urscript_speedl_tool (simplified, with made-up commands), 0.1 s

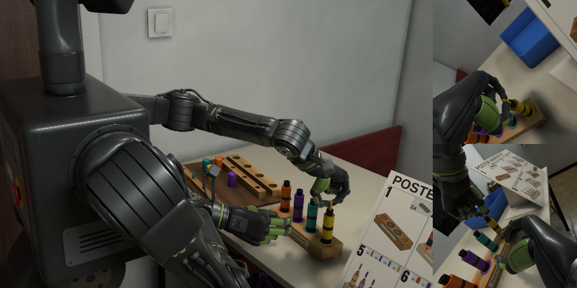R 163 561 969, 77 28 58, 60 0 -80, 33, tips 15 23 124, 24 70 125, 6 71 125, -10 40 66, -22 39 59. L 275 517 955, 6 100 8, -90 9 -43, 0, tips 19 -36 106, 20 -54 108, 6 -45 62, -10 -43 56, -22 -42 51. Base. Camera 1405, 1 36 93, 100 -2 0

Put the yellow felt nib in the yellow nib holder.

right: speedl(in_tool([0.000, 0.000, 0.000, 0.00, 0.00, 0.00]), a=5)
right: rq_move(168)
right: set_thumb([0.000, 0.000, 0.000])
right: set_index([0.000, 0.000, 0.000])
right: set_middle([0.000, 0.000, 0.000])
right: set_ring([0.000, 0.000, 0.000])
right: set_little([0.000, 0.000, 0.000])
left: speedl(in_tool([0.000, 0.000, 0.000, 0.00, 0.00, 0.00]), a=5)
left: rq_move(253)
left: set_thumb([0.000, 0.030, 0.010])
left: set_index([0.000, -0.030, 0.020])
left: set_middle([0.000, 0.000, 0.000])
left: set_ring([0.000, 0.000, 0.000])
left: set_little([0.000, 0.000, 0.000])
set_base([0.000, 0.000, 0.00])
